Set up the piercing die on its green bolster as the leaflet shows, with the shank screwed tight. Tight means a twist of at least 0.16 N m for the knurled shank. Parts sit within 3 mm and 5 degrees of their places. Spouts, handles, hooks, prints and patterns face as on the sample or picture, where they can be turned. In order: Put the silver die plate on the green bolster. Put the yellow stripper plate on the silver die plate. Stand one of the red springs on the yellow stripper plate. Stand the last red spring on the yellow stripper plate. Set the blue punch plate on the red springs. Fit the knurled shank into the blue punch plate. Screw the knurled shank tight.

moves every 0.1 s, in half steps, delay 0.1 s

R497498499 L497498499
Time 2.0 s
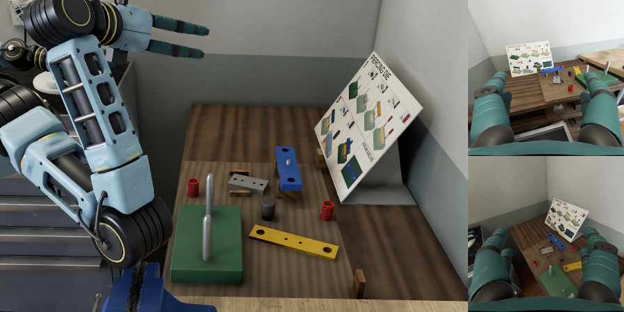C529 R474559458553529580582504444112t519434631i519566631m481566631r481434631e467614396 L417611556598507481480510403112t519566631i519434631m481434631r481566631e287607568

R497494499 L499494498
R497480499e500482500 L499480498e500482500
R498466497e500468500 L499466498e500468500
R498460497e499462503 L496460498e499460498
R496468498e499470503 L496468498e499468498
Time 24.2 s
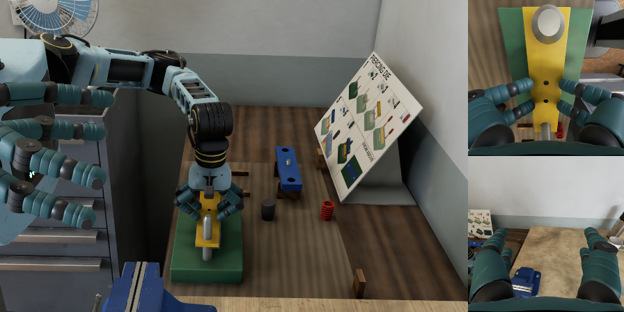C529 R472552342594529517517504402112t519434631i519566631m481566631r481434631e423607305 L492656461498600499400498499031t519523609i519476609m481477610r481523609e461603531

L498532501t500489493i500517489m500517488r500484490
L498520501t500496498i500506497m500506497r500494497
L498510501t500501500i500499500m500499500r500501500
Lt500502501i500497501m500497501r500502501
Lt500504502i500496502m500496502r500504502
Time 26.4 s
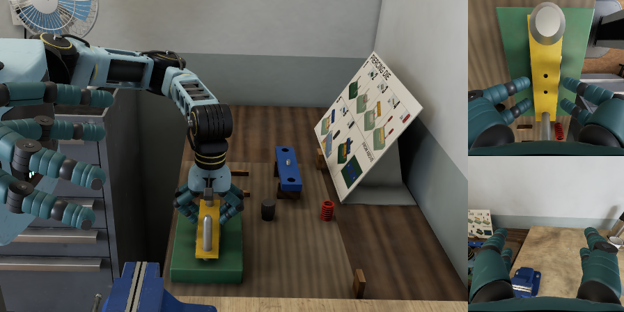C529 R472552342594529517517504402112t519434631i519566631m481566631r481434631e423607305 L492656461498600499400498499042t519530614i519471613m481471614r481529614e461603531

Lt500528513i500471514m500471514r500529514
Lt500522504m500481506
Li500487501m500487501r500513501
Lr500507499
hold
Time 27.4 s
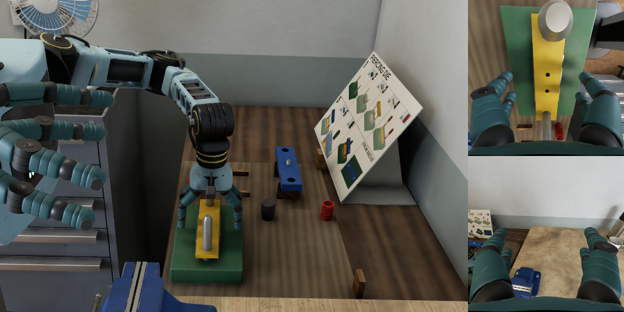C529 R472552342594529517517504402112t519434631i519566631m481566631r481434631e423607305 L493656461498600498400498497096t519555631i519444631m481443632r481557632e461603531

L582474536483462497500t500488500i500511500m500510500r500489500
L601472543479454495500t500489500i500511500m500510500r500489500
L613474549478450493500t500489500i500511500m500510500r500489500
L617480552477448491500t500488500i500511500m500510500r500489500
L620488552478446488500t500488500i500511500m500510500r500489500
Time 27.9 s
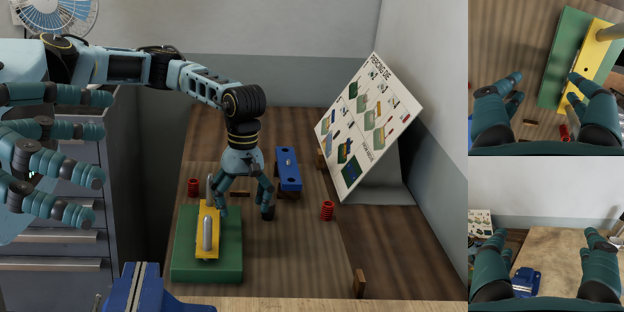C529 R472552342594529517517504402112t519434631i519566631m481566631r481434631e423607305 L511651468503599486405498470065t519539631i519458631m481457632r481542632e459601534

L620496552478446486500t500495500i500511500m500511500r500489500
L620504552482446483500t500495500i500505500m500510500r500495500
L618508550483446482500i500505500m500506500r500495500
L618510550484448480500t500497499i500503499m500503499r500496499
L616512547484448480500t500492498i500512497m500511497r500487497
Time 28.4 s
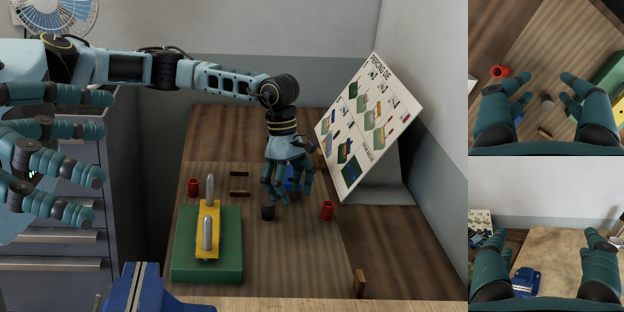C529 R472552342594529517517504401112t519434631i519566631m481566631r481434631e423607305 L538650479519595475424498435042t519528631i519470632m481471632r481530632e461602532

L604512543488454482500t500500499i500502500m500502500r500498500
L587510536490460482500t500502500r500501500
L563506525495470486500t500504501
L540502516498480489500m500498500
L521500510498490494500
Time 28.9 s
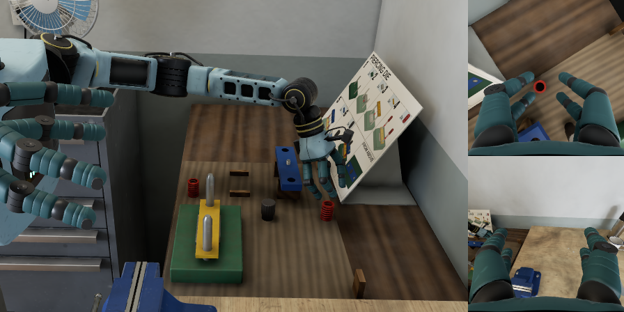C529 R472552342594529517517504401112t519434631i519566631m481566631r481434631e423607305 L559652488538589476449499414036t519527630i519474631m481474631r481526631e466603525

hold
hold
hold
hold
L497512499502500499500
L499526498
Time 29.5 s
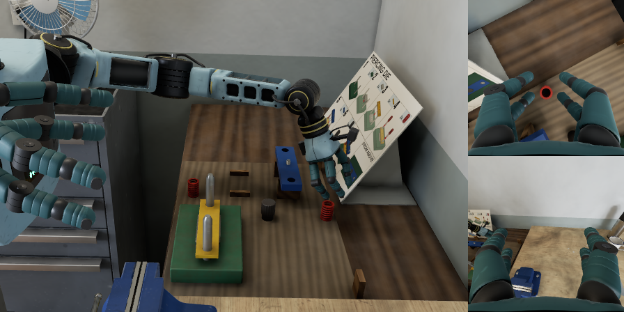C529 R472552342594529517517504401112t519434631i519566631m481566631r481434631e423607305 L563652489541588477452499412038t519527631i519474631m481473631r481527631e466603524

L499544498
L497556499501500497500
L497552499
L497540499t500494500i500506500m500505500r500495500
L497524499500500500500t500490500r500490500
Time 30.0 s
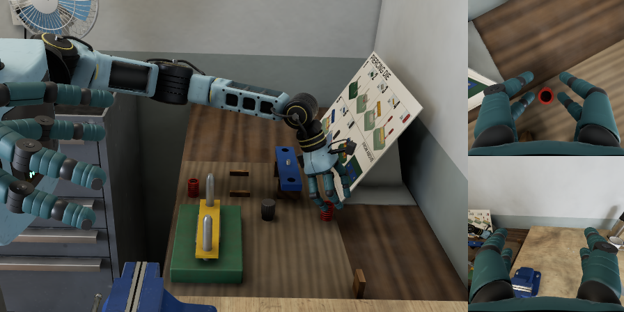C529 R472552342594529517517504402112t519434631i519566631m481566631r481434631e423607305 L563661489542588478452500412038t519527631i519474631m481473631r481527631e466607523

L497512499t500495500m500505500r500495500
Lt500495500i500506500m500505500r500495500
Lt500497500m500505500r500497500
Lt500499500i500501500m500501500r500499500
Lt500495498i500508497m500509497r500491497
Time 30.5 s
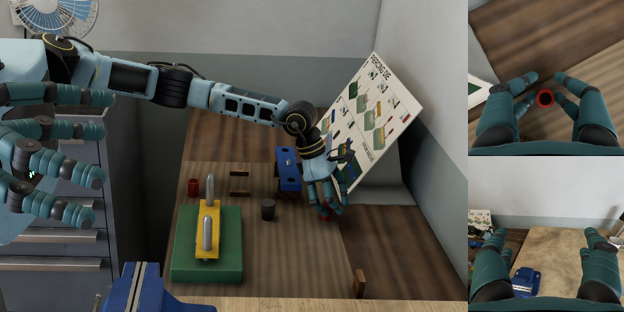C529 R472552342594529517517504401112t519434631i519566631m481566631r481434631e423607305 L563665489542588478452500412021t519519631i519481631m481479631r481520631e466608522

Lt500490496i500517493m500518493r500482493
Lt500487494i500522490m500523490r500477490
Li500516493m500522491
L498492501t500508504i500488505m500503501r500499501
L496480501r500498501
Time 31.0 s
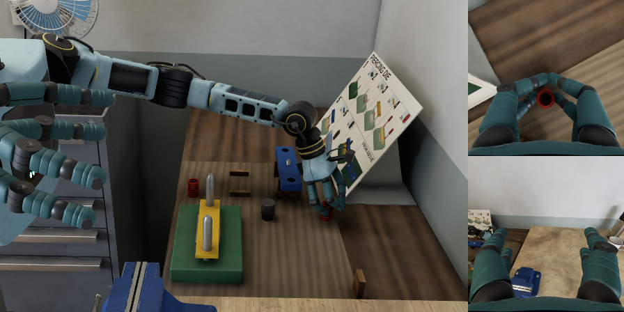C529 R472552342594529517517504402112t519434631i519566631m481566631r481434631e423607305 L563665489542588478452500412000t519509627i519497625m481481630r481518630e466608522

L482462491m500504501
L462444475t500503501
L439432459m500506499r500495499
L421426447i500499500
L410426438m500506498r500494498
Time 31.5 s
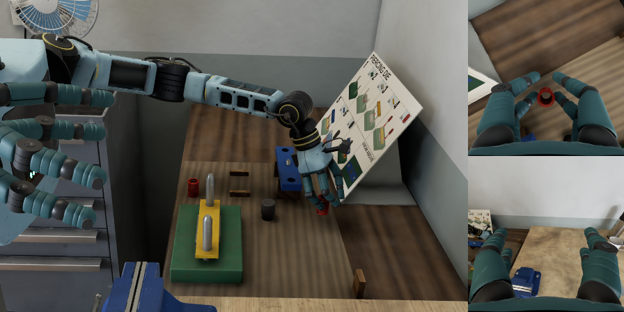C529 R472552342594529517517504402112t519434631i519566631m481566631r481434631e423607305 L558656485542588478453501412018t519517631i519483631m481480632r481520632e463605527

L406426436m500507498r500493498
L405424434
L405424434m500507497r500492498
L403424435m500508497r500492497
L402428433r500491497
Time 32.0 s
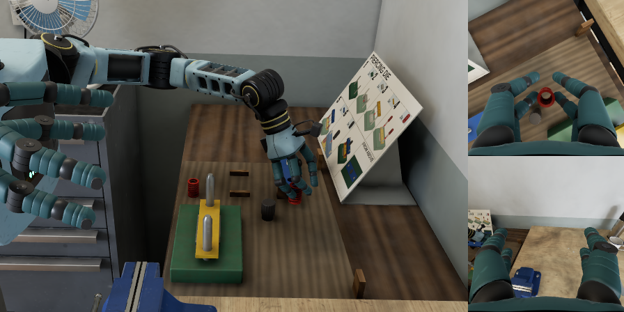C529 R472552342594529517517504402112t519434631i519566631m481566631r481434631e423607305 L536639470543588478453501412018t519517631i519483631m481481632r481520632e458600535

L401434432m500508497
L397444429m500509497r500490497
L392460426
L388476423r500489496
L391492424m500510496
